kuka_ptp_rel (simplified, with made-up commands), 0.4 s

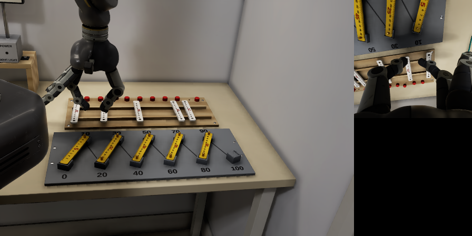R joints -6 36 8 121 -16 28 -103, 497 113 72, -1 2 -100, -45 89 2, 26, tips 0 -26 176, 30 120 161, 0 24 178, -30 122 159. Torso joints 784. Camera -144 -406 520, 79 35 -50, 45 -89 10

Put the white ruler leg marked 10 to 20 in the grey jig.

PTP_REL {A1 0.56, A2 6.72, A3 1.78, A4 -11.43, A5 -4.30, A6 6.27, A7 -6.87}
GRIP(26.3)
SET_index({index_x 0.0, index_y -1.0, index_z 0.8})
